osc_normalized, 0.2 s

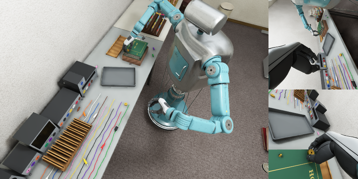R 395 -383 129, -1 0 -100, 98 18 -1, 16, tips 15 31 125, 24 61 126, 6 63 125. L 468 293 301, 60 -33 -73, 25 94 -21, 15, tips 15 -32 125, 24 -62 125, 6 -62 126. Base. Camera 730 643 1110, -22 -51 -83, -95 31 5

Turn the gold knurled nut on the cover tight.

[0.004, -0.001, 0.001, 0.008, -0.009, -0.453, 0.96, 0.000, 0.000, 0.000, 0.000, 0.000, 0.000, 0.000, 0.000, 0.000, 0.000, 0.000, 0.000, 0.000, 0.000, 0.000, 0.68, 0.000, 0.000, 0.000, 0.000, 0.000, 0.000, 0.000, 0.000, 0.000, 0.000, 0.000, 0.000]
